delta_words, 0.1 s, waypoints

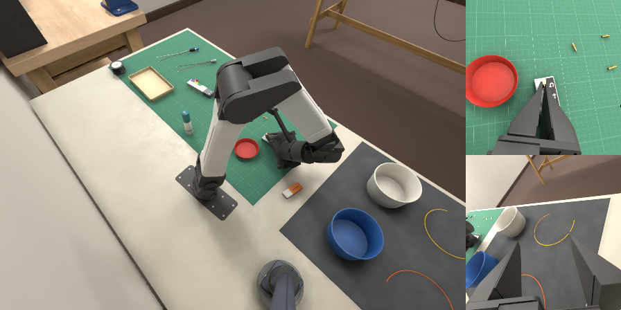R 575 513 38, 8 37 93, 91 35 -22, 75. L 115 596 469, -32 74 59, 88 1 47, 5. Camera 1453, 0 83 55, 100 0 0

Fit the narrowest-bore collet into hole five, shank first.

R right 0 L left 2 up 1 tipleft 1 close 5
